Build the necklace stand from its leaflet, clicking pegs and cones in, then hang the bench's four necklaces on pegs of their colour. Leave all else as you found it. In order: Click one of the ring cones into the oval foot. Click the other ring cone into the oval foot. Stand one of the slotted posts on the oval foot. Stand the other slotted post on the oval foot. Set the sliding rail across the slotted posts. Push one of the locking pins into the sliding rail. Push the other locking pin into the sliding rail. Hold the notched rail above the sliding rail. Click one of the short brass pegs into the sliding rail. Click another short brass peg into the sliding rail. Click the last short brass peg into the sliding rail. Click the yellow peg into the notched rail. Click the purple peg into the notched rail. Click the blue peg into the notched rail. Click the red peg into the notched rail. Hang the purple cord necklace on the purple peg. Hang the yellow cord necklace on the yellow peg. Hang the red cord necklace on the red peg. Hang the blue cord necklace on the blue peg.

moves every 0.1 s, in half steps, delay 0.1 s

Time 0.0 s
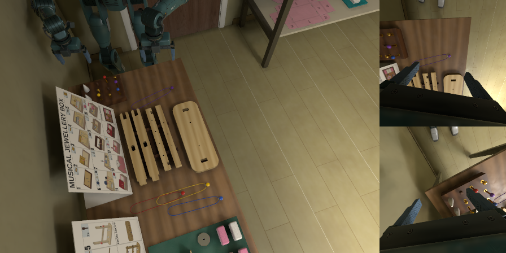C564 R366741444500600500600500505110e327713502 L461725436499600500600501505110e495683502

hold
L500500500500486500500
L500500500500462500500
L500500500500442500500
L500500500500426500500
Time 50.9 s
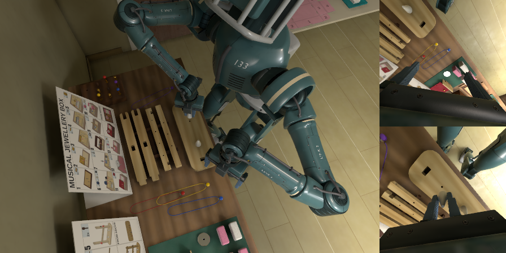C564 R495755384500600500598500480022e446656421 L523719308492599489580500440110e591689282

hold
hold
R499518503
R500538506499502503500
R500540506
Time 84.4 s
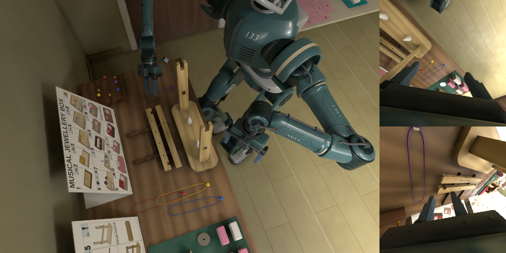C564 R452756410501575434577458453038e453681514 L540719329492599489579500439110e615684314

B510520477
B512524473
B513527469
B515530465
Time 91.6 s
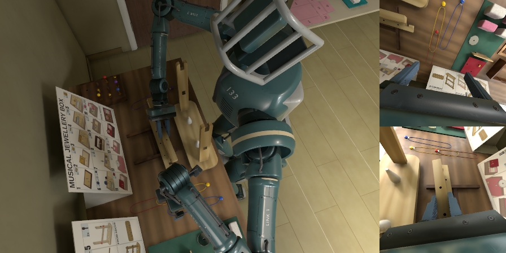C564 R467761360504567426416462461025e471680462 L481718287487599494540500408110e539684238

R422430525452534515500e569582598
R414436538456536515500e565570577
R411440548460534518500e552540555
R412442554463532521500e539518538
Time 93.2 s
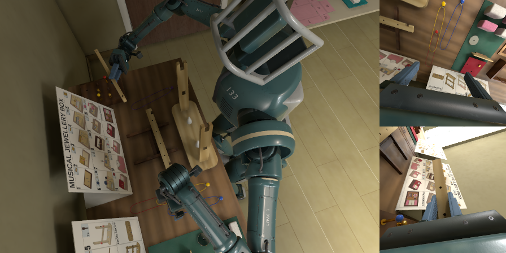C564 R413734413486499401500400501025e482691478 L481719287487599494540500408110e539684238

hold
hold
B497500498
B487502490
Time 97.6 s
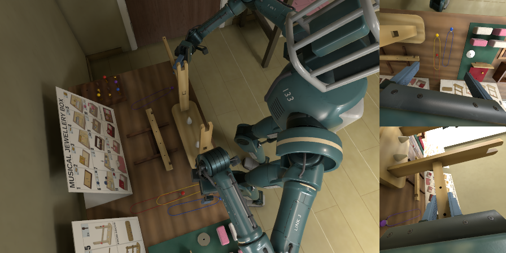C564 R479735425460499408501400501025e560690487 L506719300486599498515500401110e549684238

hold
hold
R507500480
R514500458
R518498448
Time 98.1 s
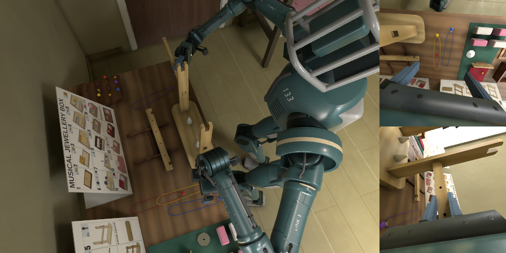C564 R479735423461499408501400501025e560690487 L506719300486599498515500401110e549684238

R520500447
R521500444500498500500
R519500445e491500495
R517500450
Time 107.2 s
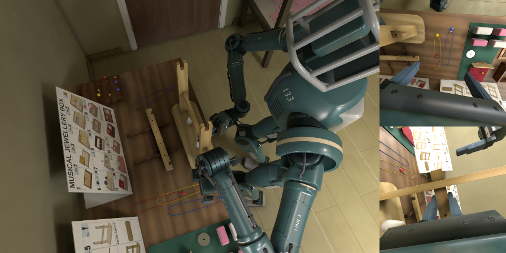C564 R505734344422500437500400501025e546725454 L506719300486599498515500401110e549684238

R500498500
hold
R500500500500500500523
hold
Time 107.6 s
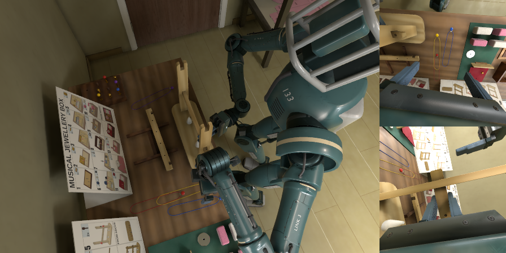C564 R505734344422500437500400501025e546725454 L506719300486599498515500401110e549684238

hold
hold
hold
hold
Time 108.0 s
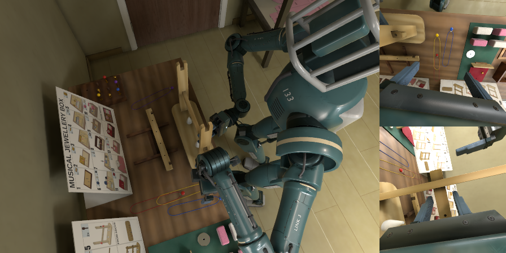C564 R505734344422500437500400501048e546725454 L506719300486599498515500401110e549684238

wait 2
R520500518
R540498536503500501478
R544492551507494508500
R535484561516488518500
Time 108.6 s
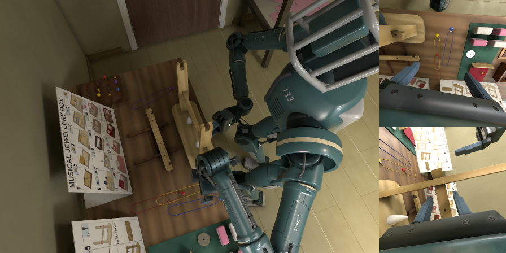C564 R509734348422500437500400500047e549725458 L506719300486599498515500401110e549684238

R517476571528480528500e523424590
R500468575537472539500e527396595
R490468577540470542500e544398590
R490474579541470540500e565412582
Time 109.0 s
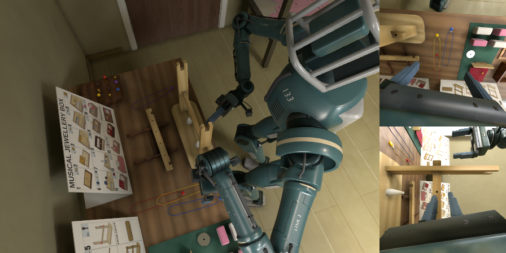C564 R513728365435499424526406479026e558705482 L506719300486599498515500401110e549684238

R495488584549472526500e572414568
R495504590558476511500e574412557
R497514591562478504500e565418539
R500518588561478502500e554424528
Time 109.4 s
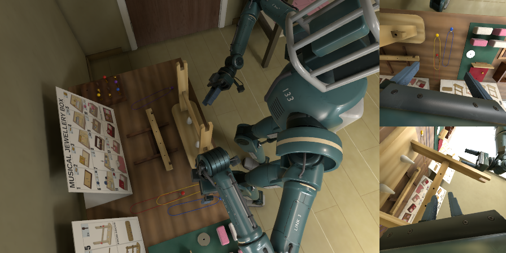C564 R511726384450521416547425453026e574687494 L506719300486599498515500401110e549684238

R504516580561476502500e536432514 Le498502501
R499516574563476501500
R488514567563480503500
R473514567565484507500
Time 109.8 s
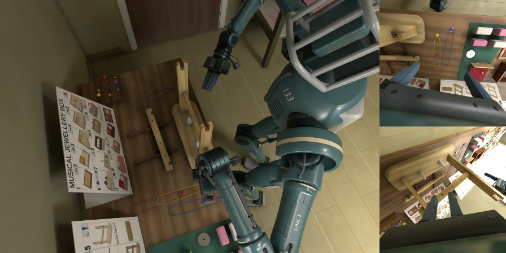C564 R512729400462553424557449435026e579677496 L506719300486599498515500401110e549684238

R454512563562488505500
R440508556556494501500e446450472
R442504543544498502500e446454468
R452502530530500501500e460468475
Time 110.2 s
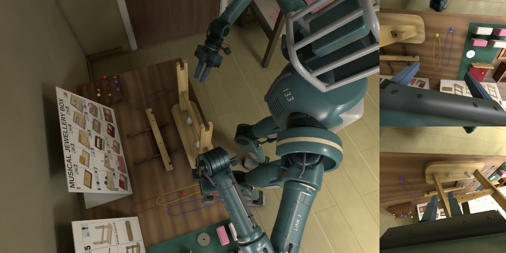C564 R502732414465581452564484425026e572667492 L506719300486599498515500401110e549684238

R474500517515500500500e476484484
hold
R500500500
R499500498500500500500
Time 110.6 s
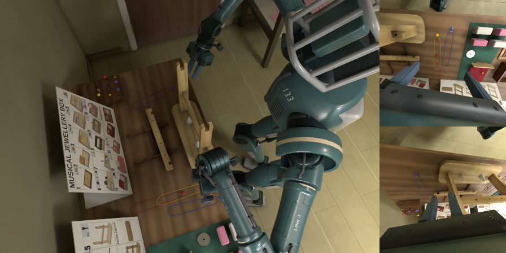C564 R496732418464586464565495424026e567662489 L506719300486599498515500401110e549684238

hold
R500500500 B502500500
B509499500
B522496500
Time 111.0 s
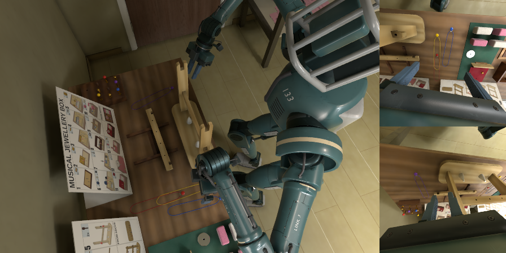C564 R495732418464586464565495424026e565662489 L505718300486599498515500401110e547684238

B537494499
R496504501 B549492499
B555491499
B555491499
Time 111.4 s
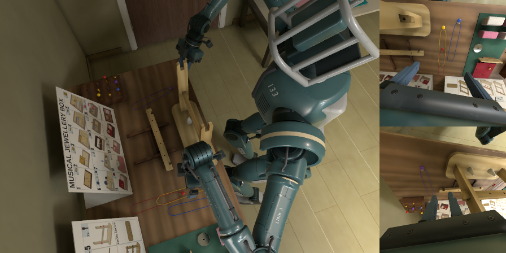C564 R479732424464586464564495424026e547662496 L489719307486599498515500401110e529684245

B549492499
B538493499
B524496500
hold
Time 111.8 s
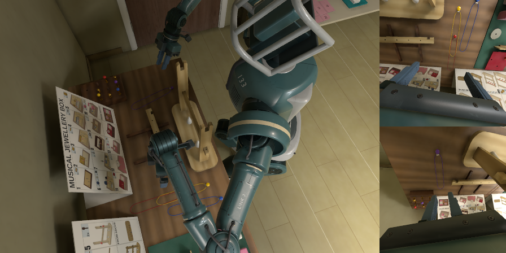C564 R460732432464586464564495424026e531662503 L470719314487599498514500401110e512684252

hold
hold
hold
hold
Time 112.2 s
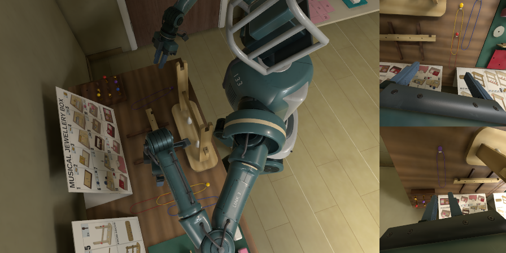C564 R460732432464586464564495424026e531662502 L470718314486599498514500401110e512684252

hold
R497500499
R477504496500502500500
R453510495
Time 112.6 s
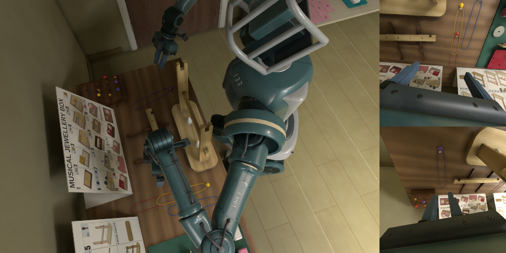C564 R460732432464586464564495424026e531662502 L470719314486599498514500401110e512684252

R431514493500504500500
R415518491502508499500
R408524489502508499500e434510453
R406528490503508501500e434516449
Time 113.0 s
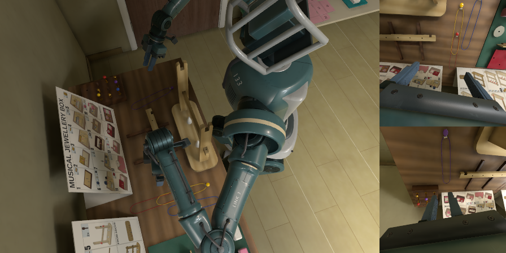C564 R443736430463587466561495421026e516664493 L469719314486599498514500401110e512684252

R405530494503510501500e438524447
R406532496502512499500e441532444
R406536496502516499500e446534440
R409538497503520501500e446538433
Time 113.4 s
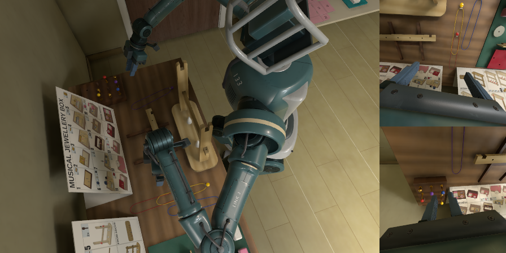C564 R425741428462587470556496417026e506669484 L469719314486599498514500401110e512684252

R413538498505524502500e450536427
R422540499504528500500e457534424
R440534496504526500500
R461526494504522500500
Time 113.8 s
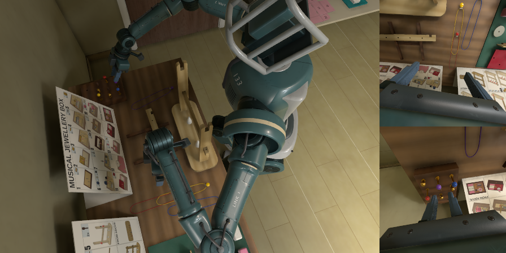C564 R405751427457588480539498408026e493679465 L469719314486599498514500401110e512684252

R480514497
hold
R501500502501502502500
R500500500
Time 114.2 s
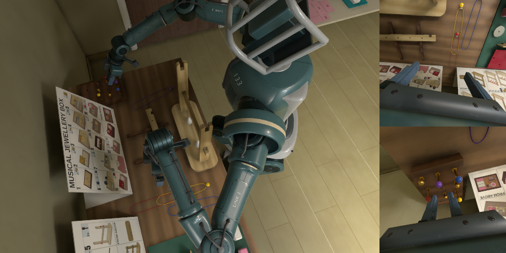C564 R401753426456588485532500405026e492680461 L469719314486599498514500401110e512684252

R500500500500500500500
hold
hold
hold
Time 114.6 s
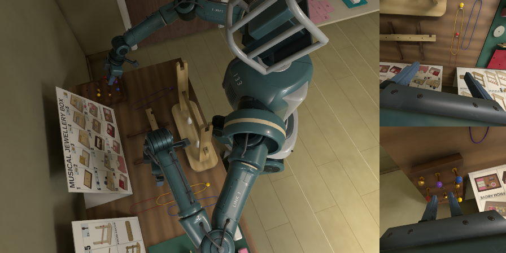C564 R401753426455588485532500405026e492680461 L469719314486599498514500401110e512684252

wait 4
R496522500
R491542499
R488548496
R488540496
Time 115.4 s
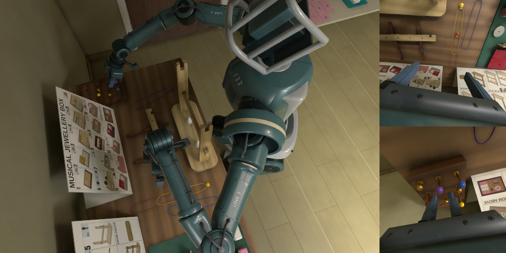C564 R400759426456588485532500405026e491684459 L469719314486599498514500401110e512684252

R487534494
R486528497
R492518497
R497506499
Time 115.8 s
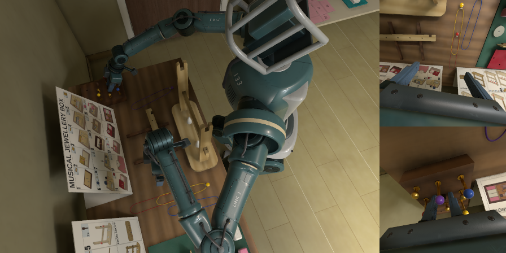C564 R397767425456588485532500405026e490693452 L469719314486599498514500401110e512684252

hold
R500500500502500499474
R500500500
hold
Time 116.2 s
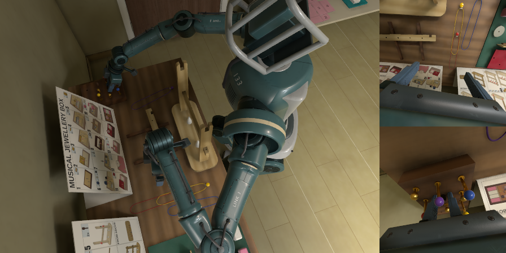C564 R397767425456588485532500405019e490693452 L469719314486599498514500401110e512684252

hold
hold
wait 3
R500478500
R500458500
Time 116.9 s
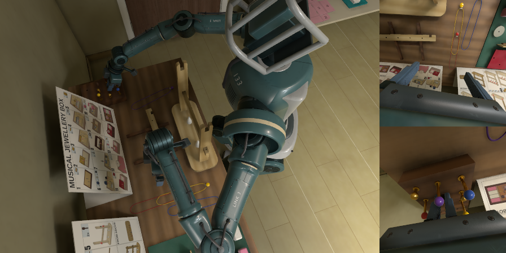C564 R397766425456589486532500405011e490692453 L469719314486599498514500401110e512684252

R500448500
R501446497e501456514
R506432493
R515422488498496501500
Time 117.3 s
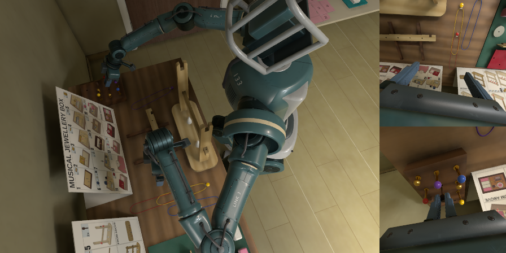C564 R397756425455588486532501405011e490685455 L469719314486599498514500401110e512684252

R539424480498486501500
R567434478498474501500
R586446477496464500500e540444574
R594458478496460500500
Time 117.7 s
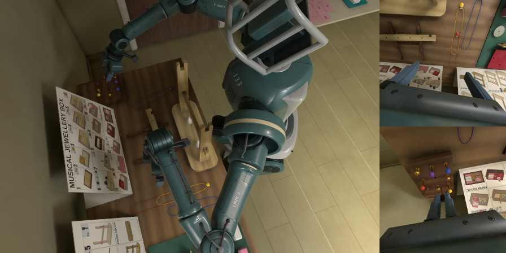C564 R408739421457588479544500410011e497669470 L469719314486599498514500401110e512684252

R600466480496454501500
R601470479496450501500
R604470480494446500500e548496561
R604468480494444500500
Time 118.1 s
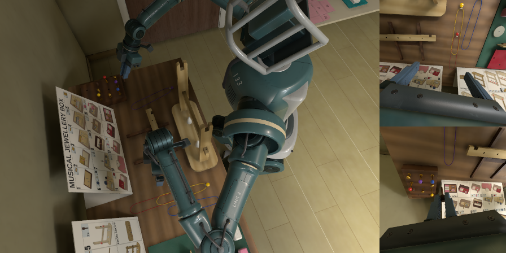C564 R429731417466587463572498431011e507665484 L469719314487599498514500401110e512684252

R602468481494442502500
R603468483494440502500
R606468484494440500500e535510534
R606466484494438500500e530504527
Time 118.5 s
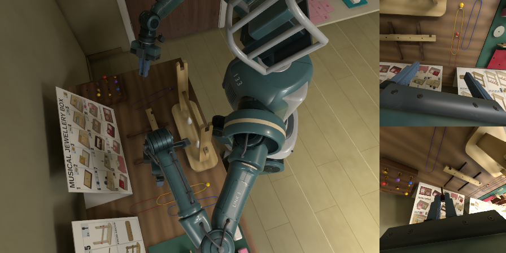C564 R449725413481585450592498462011e514667492 L469719314486599498514500401110e512684252

R604466487494436502500
R605468488494436502500
R601470488494440502500
R589476486496446500500e506500504
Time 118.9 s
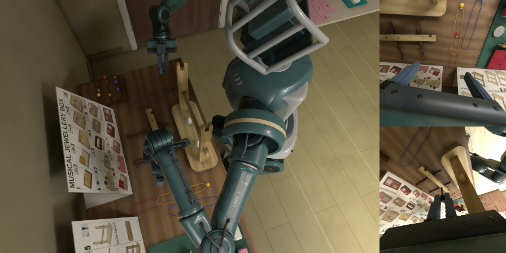C564 R472717411505583444600499507011e520669497 L469719314486599498514500401110e512684252

R562496482497466499500e497500497
R532516477497486499500e491502493
R512516482e491504493
R502506495500498500500
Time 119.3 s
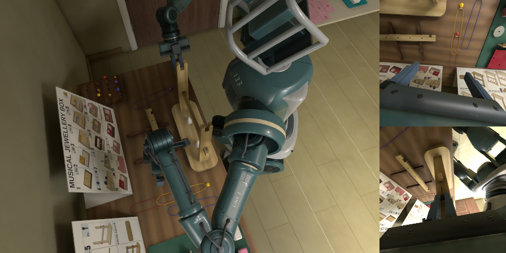C564 R486716407519581445595499533011e520669498 L470719314486599498514500401110e512684252

R500500500
hold
R499502498
R497512499496502500500
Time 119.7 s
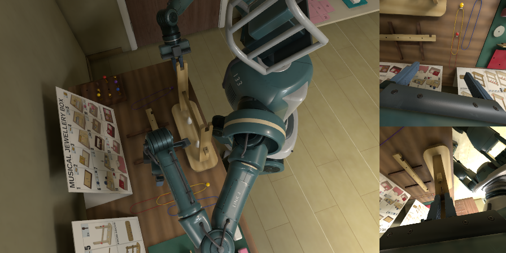C564 R486717406520581445594499533011e520669497 L469719314486599498514500401110e512684252

R498524501494502500500
R500526500494500500500
R501524497496500500500
R502518493497502499500
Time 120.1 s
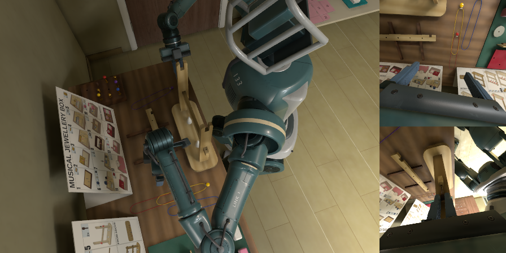C564 R486721406520579442594501533011e520672498 L469719314486599498514500401110e512684252

R501510491
R502506493501500502500
R501506497503500501500
R500506500507500502500
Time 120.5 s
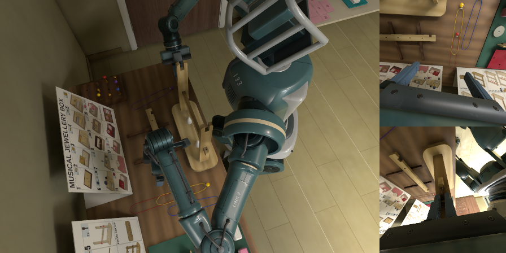C564 R487723404519579442595501532011e520674498 L469719314486599498514500401110e512684252

R499508498508500503500
R499504498505500502500
hold
hold
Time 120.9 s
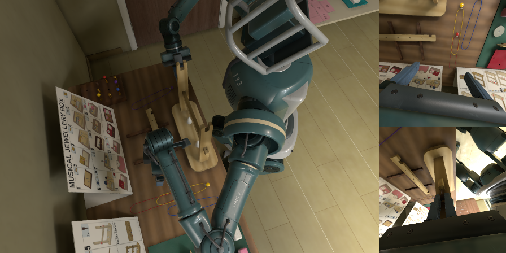C564 R486725404518582445595501532011e518673497 L469719314486599498514500401110e512684252

hold
R500512500512500504500
R501522497522500506500
R500528496517500506500
R501528497510500504500e489490489
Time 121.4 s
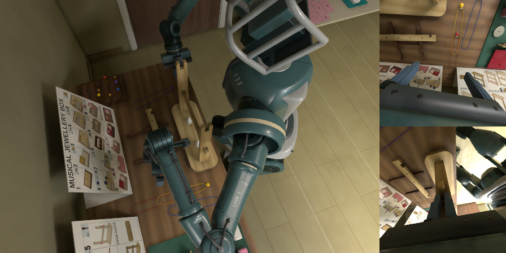C564 R487727404516586452595500532011e516671495 L469719314486599498514500401110e512684252

R500518500
hold
hold
hold
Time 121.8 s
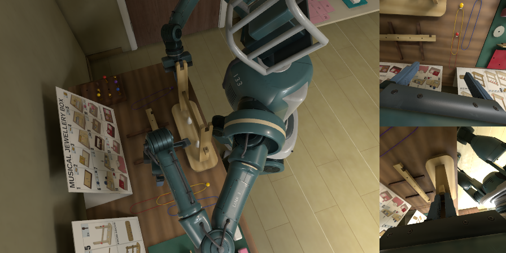C564 R487730403514588456595501533011e515669493 L470719314486599498514500401110e512684252

R500502500
R499500498500500500519
hold
hold
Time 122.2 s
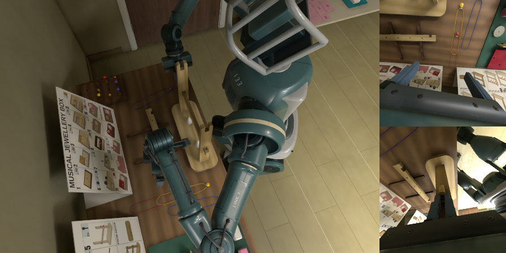C564 R487730403514588456595501533013e515669493 L469719314486599498514500401110e512684252

hold
hold
hold
R498478512
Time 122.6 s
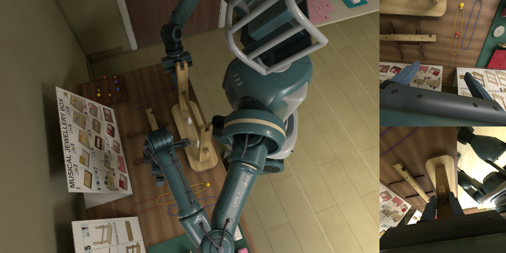C564 R487730403514588456595501533030e515670493 L469719314486599498514500401110e512684252

R491462525500504500496
R472472543502518499500
R454494557503534497500
R443514568502546495500e534502525
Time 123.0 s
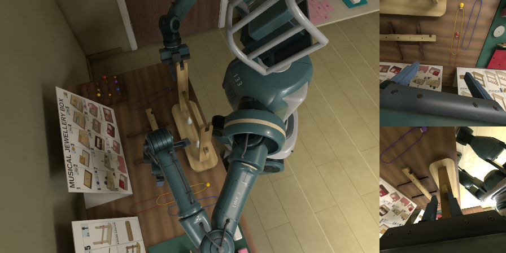C564 R482725410511589455597500524026e518668496 L469719314486599498514500401110e512684252

R438524572502552495500e530506522
R434526573503554497500e530504521
R435526575502554499500
R439522574502550499500
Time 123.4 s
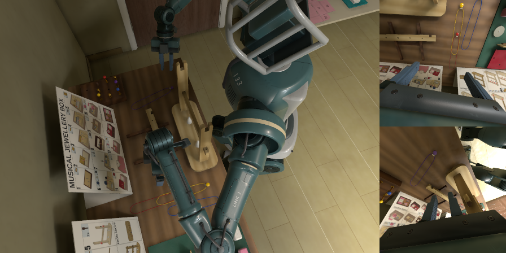C564 R469730426496589455599497485026e525669501 L470719314486599498514500401110e512684252

R445520567502544499500
R456514552502534499500
R468510539503524501500
R483506522501512502500
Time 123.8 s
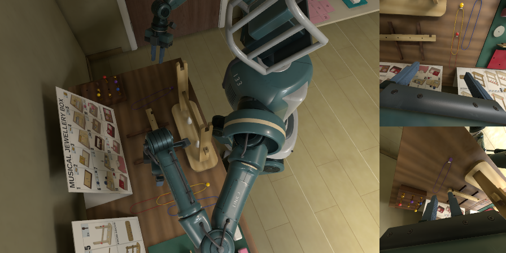C564 R457733440482590460589497455026e529671503 L469719314486599498514500401110e512684252

R495502509500504500500
hold
hold
hold
hold
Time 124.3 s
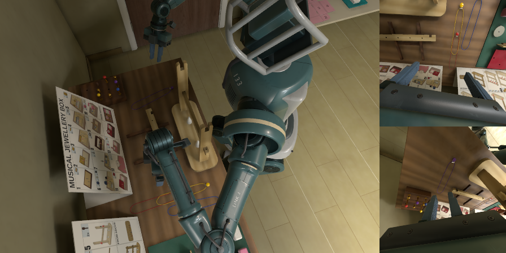C564 R456734441482590460588497453026e529671503 L469719314486599498514500401110e512684252

R501500497
hold
hold
hold
B500502505
